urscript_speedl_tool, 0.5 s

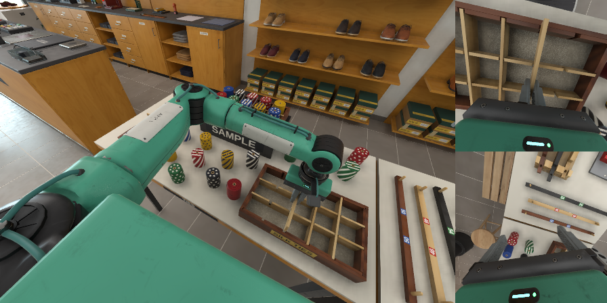R 660 300 321, -1 100 0, -4 0 -100, 110. L 217 500 246, -4 100 -5, -86 -1 51, 5. Base. Camera 563, 0 74 67, 100 0 0

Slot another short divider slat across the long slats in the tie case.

speedl(in_tool([0.000, 0.000, 0.000, 0.00, 0.00, 0.00]), a=5) # right
rq_move(0) # right
speedl(in_tool([-0.002, 0.000, 0.016, 0.01, -0.08, 0.00]), a=5) # left
rq_move(254) # left
set_base([0.000, 0.000, 0.000])
